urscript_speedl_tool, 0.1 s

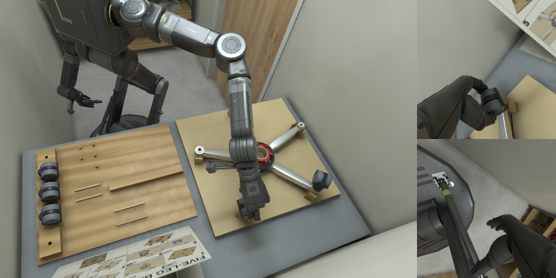R -540 1288 1036, 77 54 35, -63 72 27, 96, tips 15 -12 123, 21 106 124, 4 106 125, -12 107 122, -28 104 102. L 222 811 280, 24 97 6, -22 -1 97, 44, tips 15 -17 124, 24 -76 126, 7 -76 126, -10 -43 56, -22 -42 51. Base. Camera 1776, 9 84 54, 99 -11 0

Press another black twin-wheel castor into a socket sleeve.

speedl(in_tool([0.002, 0.000, -0.003, 0.00, 0.00, 0.00]), a=5) # right
rq_move(0) # right
set_thumb([0.000, 0.000, 0.000]) # right
set_index([0.000, 0.000, 0.000]) # right
set_middle([0.000, 0.000, 0.000]) # right
set_ring([0.000, 0.000, 0.000]) # right
set_little([0.000, 0.000, 0.000]) # right
speedl(in_tool([0.011, -0.001, 0.014, 0.02, -0.01, -0.01]), a=5) # left
rq_move(177) # left
set_thumb([0.000, 0.000, 0.000]) # left
set_index([0.000, 0.000, 0.000]) # left
set_middle([0.000, 0.000, 0.000]) # left
set_ring([0.000, 0.000, 0.000]) # left
set_little([0.000, 0.000, 0.000]) # left
set_base([0.000, 0.000, 0.00])
